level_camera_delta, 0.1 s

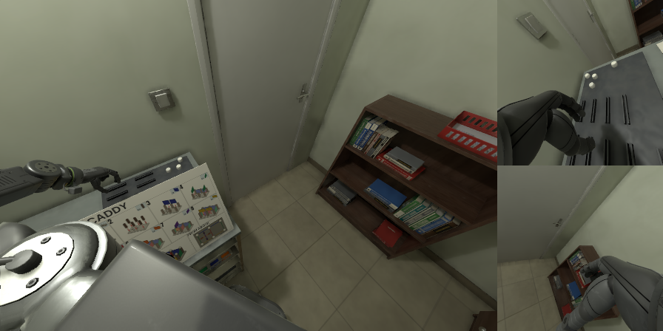R 429 112 255, 0 100 0, 39 0 92, 81, tips 13 -10 103, 18 89 104, 3 90 105, -11 90 102, -24 88 86. L -533 537 366, 0 100 0, -30 0 -95, 36, tips 13 -15 105, 20 -64 106, 5 -63 105, -8 -34 55, -18 -33 50. Base. Head 23 49. Camera 680, 0 75 66, 100 0 0

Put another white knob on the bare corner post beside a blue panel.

R500500500 L535515560500481501500t500500500m500500500r500500500l500500499 B500500500
